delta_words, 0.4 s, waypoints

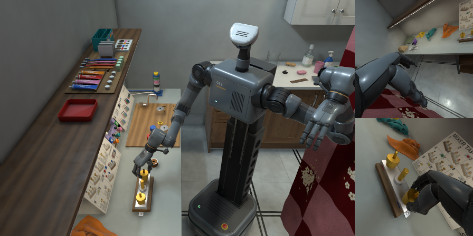R -175 1071 950, 2 100 -2, -82 1 -57, 37, tips 16 20 123, 26 74 125, 6 75 124, -14 43 56. L 487 613 725, 0 100 0, 69 0 72, 96, tips 17 13 122, 29 -106 123, 6 -107 125, -18 -107 121. Base. Camera 1158, 0 60 80, 100 0 0

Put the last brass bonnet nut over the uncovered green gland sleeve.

R left 2 down 2 tipaway 1 cw 47 close 15t502520495i499491499m500490497r500500500 L left 1 B500500500
